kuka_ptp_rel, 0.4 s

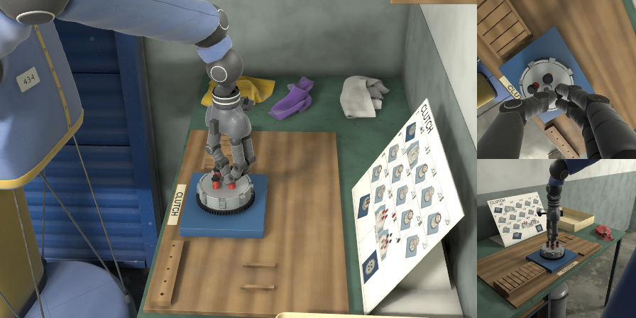R joints 131 26 -129 118 -57 23 -157, 673 -113 930, 0 0 -100, 89 -45 0, 0, tips 0 -11 176, 15 8 178, -15 9 178. Torso joints 553. Base. Camera 1049 -1318 1805, -23 80 -56, 96 26 -3

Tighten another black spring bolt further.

PTP_REL {A1 -2.42, A2 1.22, A3 3.55, A4 -0.59, A5 -3.73, A6 -0.66, A7 40.58}
SET_thumb({thumb_x 0.0, thumb_y 3.9, thumb_z -1.8})
SET_index({index_x 0.0, index_y -2.9, index_z -1.6})
SET_middle({middle_x 0.0, middle_y -2.7, middle_z -0.9})
